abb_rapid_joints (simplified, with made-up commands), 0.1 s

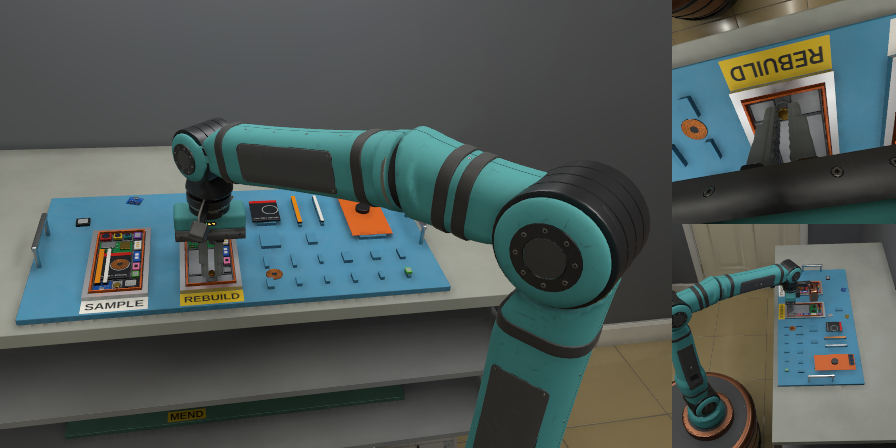R joints -42 -3 110 0 72 38, 473 368 41, 0 0 -100, -7 100 0, 10. Camera -384 334 710, 82 -17 -55, -15 -99 8
MoveAbsJ [-41.7,-3.1,110.4,0.2,72.5,37.7], v10, fine, tool0;
g_MoveTo 10.5;

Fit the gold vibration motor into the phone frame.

MoveAbsJ [-41.8,-2.9,111.1,0.2,71.6,37.8], v40, fine, tool0;
g_MoveTo 8.2;
